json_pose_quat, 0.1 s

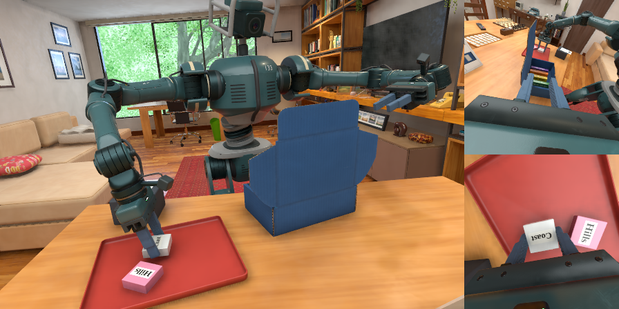R 508 -402 30, 6 25 -97, 98 -21 1, 54. L 470 247 266, 7 -95 -30, -100 -7 1, 32. Base. Camera 1052 -361 377, -92 26 -29, 29 95 -7
{"right": {"position": [0.508, -0.402, 0.030], "rotation": [0.077, -0.772, -0.623, -0.104], "gripper": 0.054}, "left": {"position": [0.470, 0.247, 0.266], "rotation": [0.408, 0.593, -0.545, 0.431], "gripper": 0.032}, "base": [0.000, 0.000, 0.000]}

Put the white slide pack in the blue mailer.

{"right": {"position": [0.508, -0.401, 0.069], "rotation": [0.076, -0.772, -0.623, -0.103], "gripper": 0.049}, "left": {"position": [0.469, 0.247, 0.266]}}
